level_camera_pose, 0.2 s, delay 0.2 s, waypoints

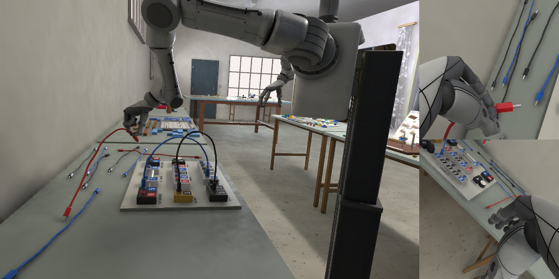R 359 98 1568, 0 100 0, -93 0 -37, 104, tips 9 -10 133, 25 112 135, 7 113 135, -11 113 131. L -290 210 1053, -16 96 -23, 91 6 -42, 0, tips 18 -42 123, 19 -58 125, 7 -49 67, -11 -46 60. Base. Camera 400, 1 20 98, 100 -5 0
R590524642500600500407500463104t500500500i500500500m500500500r500500500 L428552513484596477591506458000t500500500i500500500m500500500r500500500 B500500500

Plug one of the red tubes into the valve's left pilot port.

L443531507482585450597506476000t503474486i506525482m500501501r500501500 B500501500
